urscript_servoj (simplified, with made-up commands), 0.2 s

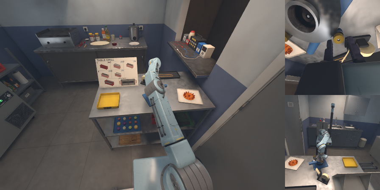R joints -14 74 -57 36 22 103 159, 774 2 995, 0 0 -100, 45 89 0, 34. Torso joints 590. Base. Head -6 44. Camera 22 177 1581, 71 -7 -70, -10 -100 0
servoj([-0.2373, 1.2934, -0.9942, 0.6245, 0.3803, 1.7924, 2.7686])
rq_move(134)
set_torso([0.590])
set_base([0.000, 0.000, 0.0000])
set_head([-0.0982, 0.7722])

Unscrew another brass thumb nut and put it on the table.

servoj([-0.2488, 1.3019, -0.9903, 0.6538, 0.4067, 1.7454, 2.7843])
rq_move(187)
